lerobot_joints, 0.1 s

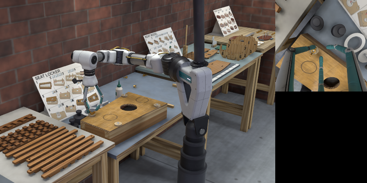R joints 81 66 -65 104 -93 104 -8, 488 -316 127, 0 0 -100, -72 -69 0, 46, tips 0 -30 200, 25 14 199, -26 15 199. Torso joints 282. Base. Camera 995 1454 971, -38 -85 -37, -92 40 1
{"j1.pos": 81.5, "j2.pos": 66.4, "j3.pos": -64.7, "j4.pos": 104.1, "j5.pos": -92.5, "j6.pos": 103.6, "j7.pos": -7.7, "grip.pos": 26, "thumb_x.pos": 0.0, "thumb_y.pos": -29.5, "thumb_z.pos": 199.8, "index_x.pos": 24.9, "index_y.pos": 14.1, "index_z.pos": 199.1, "middle_x.pos": -25.5, "middle_y.pos": 14.8, "middle_z.pos": 199.4, "t1.pos": 282.2, "forward.pos": 0.0, "left.pos": 0.0, "turn_left.pos": 0.0}

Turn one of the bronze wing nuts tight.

{"j1.pos": 81.0, "j2.pos": 67.2, "j3.pos": -64.3, "j4.pos": 105.3, "j5.pos": -92.2, "j6.pos": 103.5, "j7.pos": 4.3, "grip.pos": 25, "thumb_x.pos": 0.0, "thumb_y.pos": -26.4, "thumb_z.pos": 198.9, "index_x.pos": 24.3, "index_y.pos": 13.5, "index_z.pos": 199.2, "middle_x.pos": -24.9, "middle_y.pos": 15.1, "middle_z.pos": 199.5, "t1.pos": 282.2, "forward.pos": 0.0, "left.pos": -0.1, "turn_left.pos": 0.0}
